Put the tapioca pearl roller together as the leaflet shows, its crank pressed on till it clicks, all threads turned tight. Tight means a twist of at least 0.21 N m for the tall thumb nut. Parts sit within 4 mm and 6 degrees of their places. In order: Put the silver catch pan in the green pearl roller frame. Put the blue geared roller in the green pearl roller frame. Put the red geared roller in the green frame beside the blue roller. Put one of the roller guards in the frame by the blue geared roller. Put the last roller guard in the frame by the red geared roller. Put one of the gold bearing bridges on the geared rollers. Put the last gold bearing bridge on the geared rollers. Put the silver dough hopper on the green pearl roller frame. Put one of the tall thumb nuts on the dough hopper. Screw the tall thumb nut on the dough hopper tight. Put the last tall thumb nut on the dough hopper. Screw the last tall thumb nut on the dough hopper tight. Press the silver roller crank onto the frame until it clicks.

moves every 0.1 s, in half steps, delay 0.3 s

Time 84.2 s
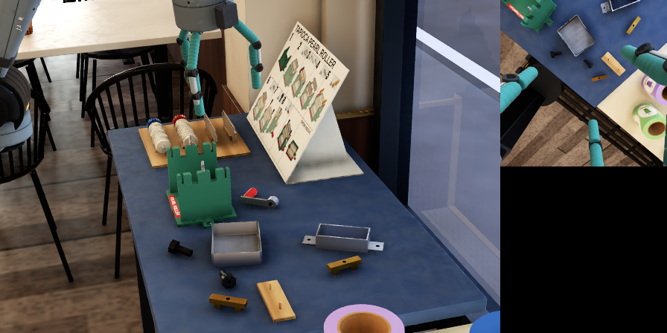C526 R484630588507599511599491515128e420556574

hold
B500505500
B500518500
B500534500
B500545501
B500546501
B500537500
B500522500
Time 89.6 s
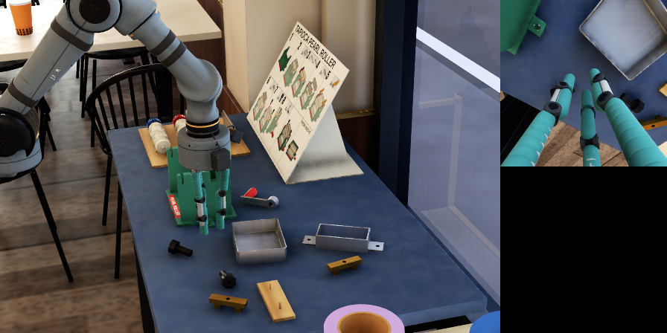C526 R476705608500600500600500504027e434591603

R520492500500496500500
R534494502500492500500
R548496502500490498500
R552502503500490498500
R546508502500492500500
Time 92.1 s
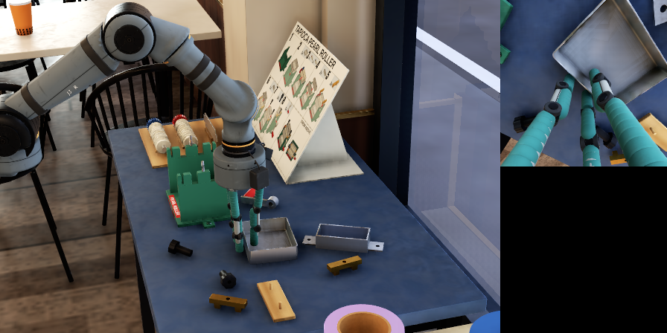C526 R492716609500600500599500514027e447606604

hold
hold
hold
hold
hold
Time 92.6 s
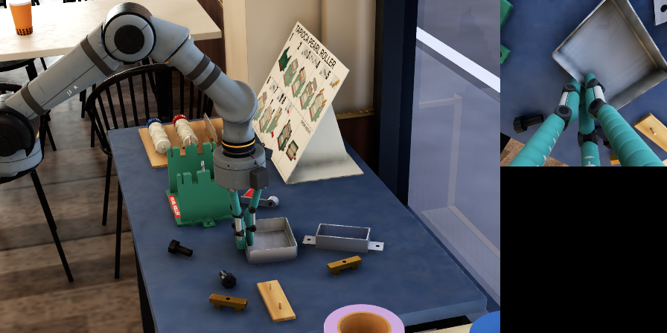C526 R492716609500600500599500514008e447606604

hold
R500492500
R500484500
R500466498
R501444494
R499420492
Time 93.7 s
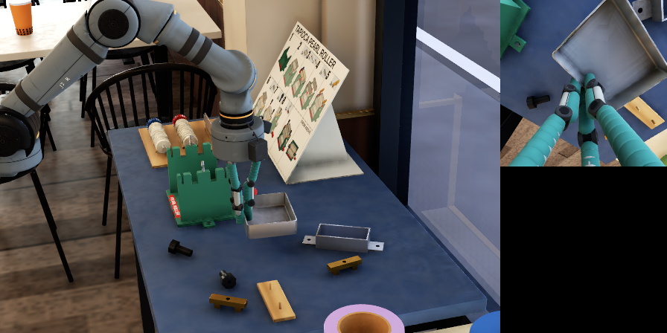C526 R492698607501600501599499514008e440597602

R418430538500496502500e422454506
R406446546
R398462551500496502500
R394478558
R393492562499496504500
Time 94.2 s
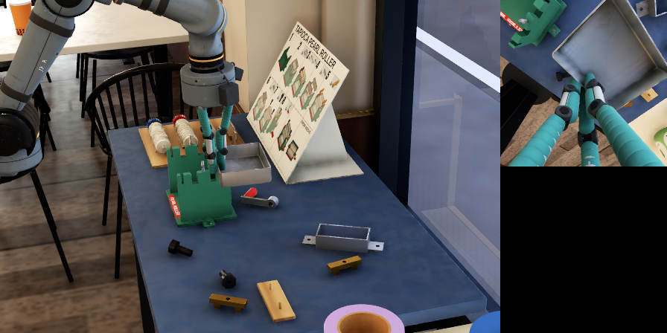C526 R478673612502600501599498517008e421583603

R395504563499496504500
R398520561499496504500
R402534562500496502500
R412550560
R425564554500498502500
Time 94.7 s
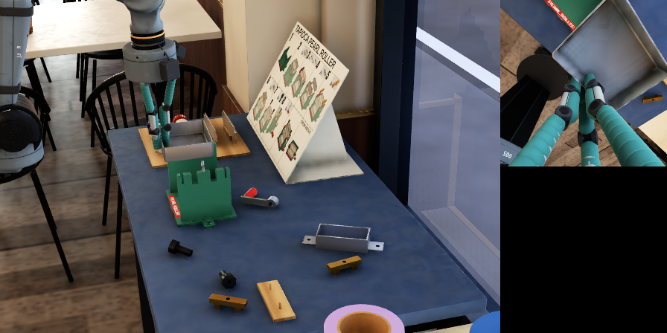C526 R450668627501600500598498520008e397575606

R443580547502496502500
R461588538
R481588527
R495584519
R504568513
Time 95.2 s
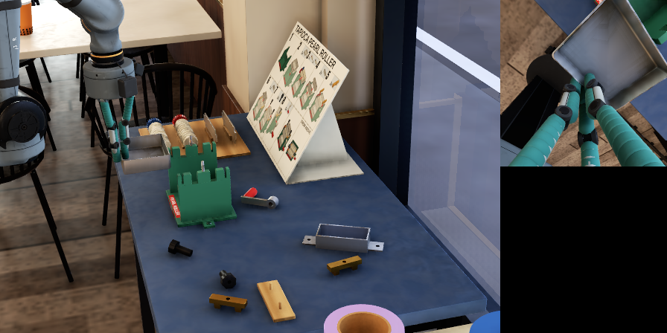C526 R428684643500600499597500523007e390575614

R507552507502498498500
R506534503
R504520501500500498500e521510508
hold
R502500500
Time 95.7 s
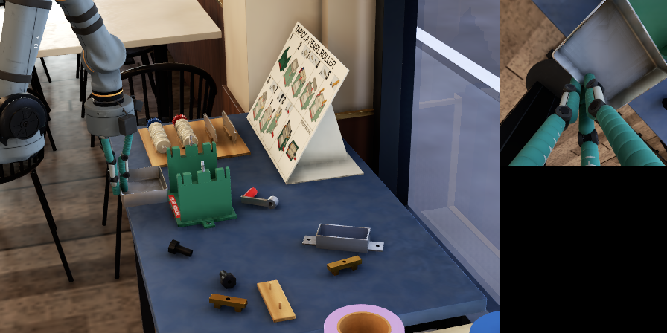C526 R426705648500600500597500524007e404579630

hold
R500500500
hold
R500500498
R504502501
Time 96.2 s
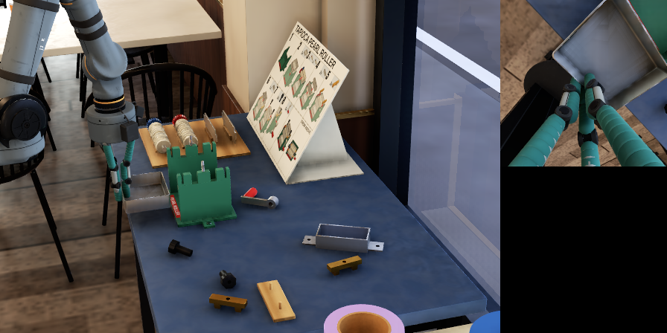C526 R426707648500600500597500524007e407581631

R512504502
R524506504
R537508507
R551508511
R558508514
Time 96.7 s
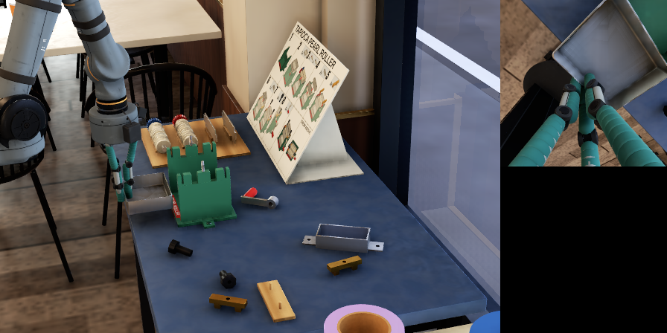C526 R428708648500600500597500524007e408581632

R560508515
R560508515
R558508514
R552508513
R543508510
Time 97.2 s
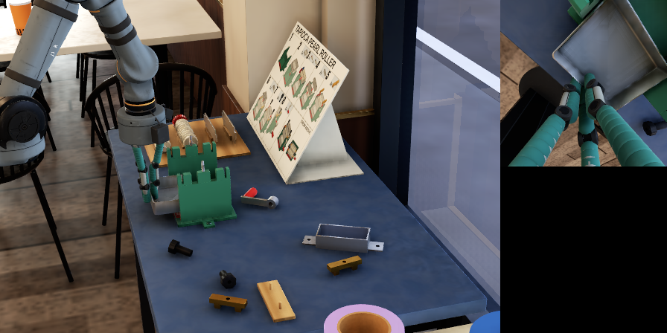C526 R443711652500600500597501524007e417586634

R531508508
R521508506
R514508502
R506504501
R502502500
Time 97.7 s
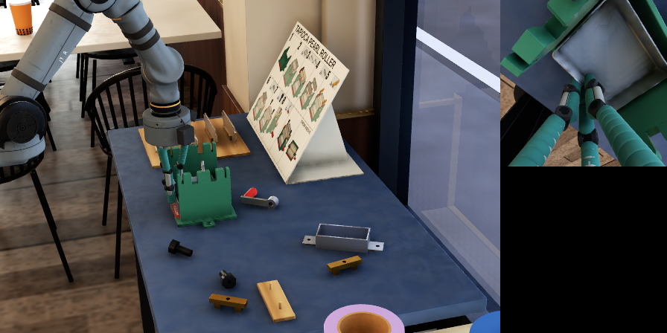C526 R454713654500600500597500524007e425592636

R500500500
hold
hold
R500500500500500500511
hold
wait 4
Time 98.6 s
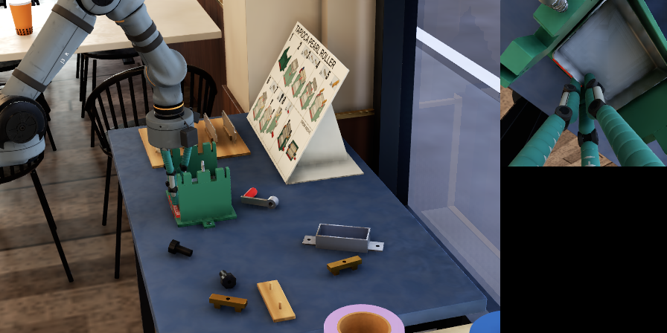C526 R456714655500600500597500524007e427593636

hold
hold
R500494500
R500482500
R500462500
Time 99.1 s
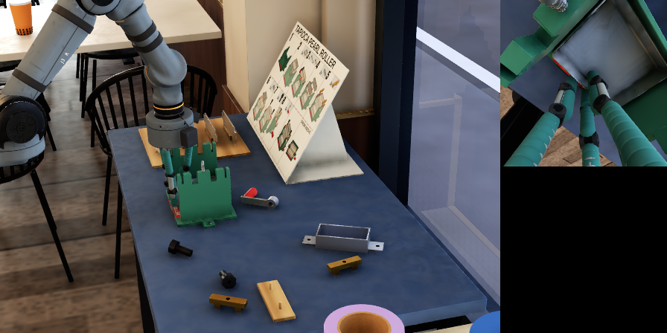C526 R456714655500600500597500524019e427593636

R500438500e470474472
R500420502500498500500
R500408502500494500500
R498406510500482500500
R494412521498466498500
